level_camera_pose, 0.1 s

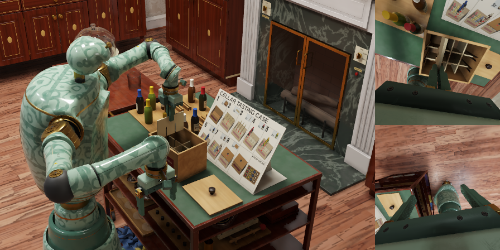R -95 1032 1241, 0 100 1, -78 0 -62, 110. L -72 1072 1851, -2 100 -2, 63 0 -78, 4. Base. Camera 2072, 0 51 86, 100 0 0
R476758560500600501422500438110 L482768713498600498563500422004 B500500500

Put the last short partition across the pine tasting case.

L482771712500600500563500422000
